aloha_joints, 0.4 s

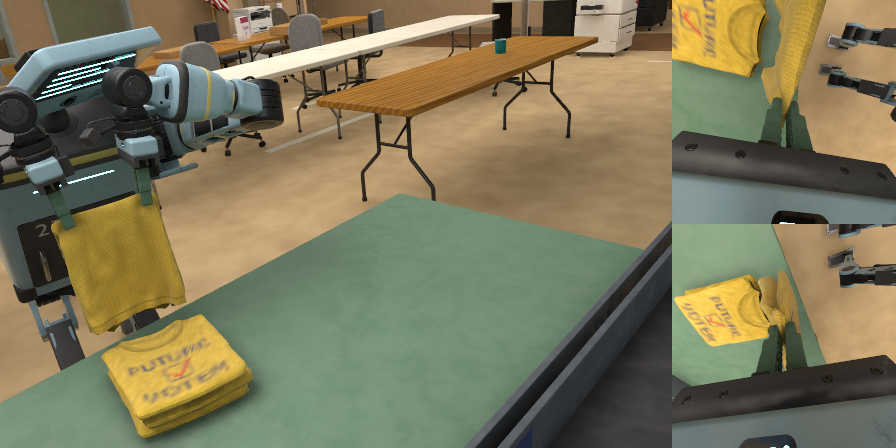R joints 155 31 -94 111 -59 85 172, 411 -76 1083, 4 11 -99, -100 5 -3, 6. L joints 137 26 -74 107 -69 102 -8, 420 67 1084, 2 -9 -100, -100 6 -3, 7. Torso joints 363. Base. Camera 1481 -239 1453, -75 52 -41, 61 79 -10
[2.388, 0.460, -1.292, 1.869, -1.205, 1.775, -0.134, 0.06, 2.700, 0.536, -1.646, 1.932, -1.025, 1.491, 3.010, 0.06, 0.363, 0.000, 0.000, 0.000]

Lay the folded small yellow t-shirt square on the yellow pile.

[2.376, 0.464, -1.298, 1.879, -1.218, 1.767, -0.136, 0.04, 2.690, 0.537, -1.653, 1.944, -1.038, 1.479, 3.017, 0.04, 0.363, 0.000, 0.000, 0.000]
